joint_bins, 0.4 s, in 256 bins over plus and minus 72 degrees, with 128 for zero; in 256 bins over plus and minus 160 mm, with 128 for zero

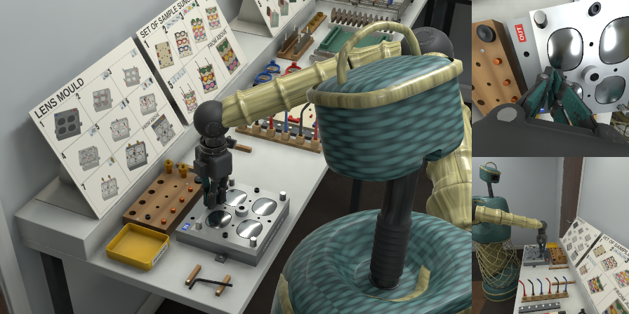R joints 112 31 62 105 -76 -70 146, 732 -58 75, 0 0 -100, -98 -19 0, 3. Torso joints 586. Base. Camera -404 477 1115, 72 -37 -59, -47 -88 -1

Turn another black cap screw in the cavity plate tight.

128 128 128 128 128 128 129 40 128 128 128 128
